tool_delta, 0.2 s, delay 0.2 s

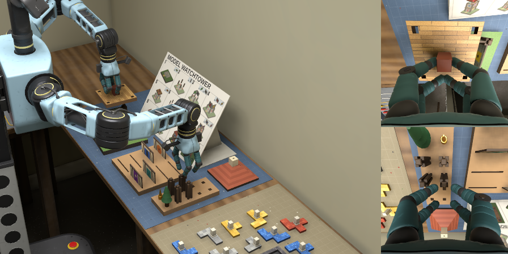R -11 1199 1609, 0 100 0, -52 0 86, 22, tips 19 -19 131, 19 19 131, -19 19 131, -19 -19 131. L -309 1151 2048, 0 100 1, 46 0 -89, 17, tips 19 16 130, 19 -17 130, -19 -5 126, -19 4 126. Base. Camera 1305, 0 54 84, 100 0 0

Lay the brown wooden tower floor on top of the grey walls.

R500499500500500500501t500500500i500500500m500500500r500500500 L473563515500499501485t500472484i500541470m500528479r500473478 B500500500
